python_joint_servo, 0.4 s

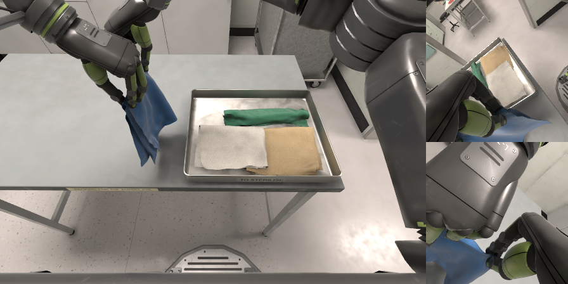R joints 105 0 -90 63 121 -62 -29, 483 164 1057, 1 3 -100, 1 100 3, 0, tips 15 35 125, 23 49 125, 7 51 127, -10 43 56, -22 42 51. L joints 108 59 -89 112 127 -72 -38, 379 160 1052, 0 0 -100, 1 100 0, 0, tips 13 -36 125, 17 -51 126, 6 -50 126, -10 -43 56, -22 -42 51. Torso joints 370. Base. Head 0 55. Camera 95 3 1327, 57 0 -82, 0 -100 0
right.servo_j([1.832, 0.003, -1.566, 1.099, 2.103, -1.084, -0.509])
right.gripper.move(0.000)
right.move_thumb(0.015, 0.035, 0.125)
right.move_index(0.023, 0.049, 0.125)
right.move_middle(0.007, 0.051, 0.127)
right.move_ring(-0.010, 0.043, 0.056)
right.move_little(-0.022, 0.042, 0.051)
left.servo_j([1.883, 1.036, -1.548, 1.953, 2.212, -1.259, -0.655])
left.gripper.move(0.000)
left.move_thumb(0.013, -0.036, 0.125)
left.move_index(0.017, -0.051, 0.126)
left.move_middle(0.006, -0.050, 0.126)
left.move_ring(-0.010, -0.043, 0.056)
left.move_little(-0.022, -0.042, 0.051)
torso.move(0.370)
base.move(0.000, 0.000, 0.000)
head.move(0.000, 0.961)

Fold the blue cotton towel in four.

right.servo_j([1.717, 0.142, -1.524, 1.262, 2.079, -0.922, -0.545])
right.move_thumb(0.019, 0.068, 0.111)
right.move_index(0.019, 0.034, 0.119)
right.move_middle(0.004, 0.035, 0.117)
right.move_ring(-0.010, 0.044, 0.056)
right.move_little(-0.021, 0.041, 0.051)
left.servo_j([1.908, 0.924, -1.601, 1.970, 2.085, -1.292, -0.536])
left.move_thumb(0.019, -0.068, 0.110)
left.move_index(0.019, -0.036, 0.119)
left.move_middle(0.005, -0.035, 0.117)
left.move_ring(-0.011, -0.043, 0.056)
left.move_little(-0.021, -0.041, 0.052)
